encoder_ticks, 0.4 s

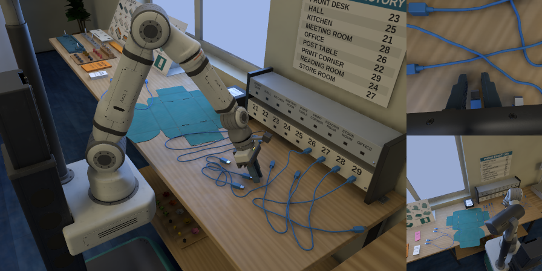R joints 24 19 128 -48 18 76, 474 -244 17, 23 -35 -91, -84 -55 0, 20. Torso joints 353. Base. Camera -147 -878 745, 45 71 -55, 84 -54 0
2326,2261,3505,1502,2249,2916,20,353,0,0,2048

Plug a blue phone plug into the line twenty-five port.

2289,2226,3567,1424,2247,3029,20,353,0,0,2048
